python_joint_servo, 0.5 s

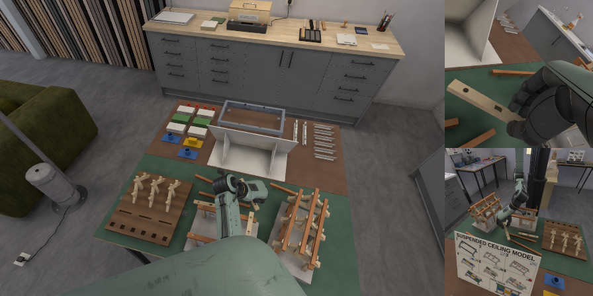R joints -77 9 90 -40 -87 74, 321 451 80, 7 1 -100, 100 1 7, 13, tips 19 37 149, 31 69 150, 8 71 150, -13 51 67. Torso joints 841. Base. Head 72 50. Camera 54 73 948, 20 61 -76, 95 -31 0
arm.servo_j([-1.337, 0.151, 1.562, -0.690, -1.517, 1.298])
arm.gripper.move(0.013)
arm.move_thumb(0.019, 0.037, 0.149)
arm.move_index(0.031, 0.069, 0.150)
arm.move_middle(0.008, 0.071, 0.150)
arm.move_ring(-0.013, 0.051, 0.067)
torso.move(0.841)
base.move(0.000, 0.000, 0.000)
head.move(1.252, 0.869)

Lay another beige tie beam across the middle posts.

arm.servo_j([-1.324, 0.015, 1.794, -0.583, -1.365, 0.935])
arm.gripper.move(0.000)
arm.move_thumb(0.020, 0.049, 0.146)
arm.move_index(0.030, 0.064, 0.149)
arm.move_middle(0.007, 0.066, 0.148)
arm.move_ring(-0.013, 0.051, 0.068)
head.move(1.249, 0.869)
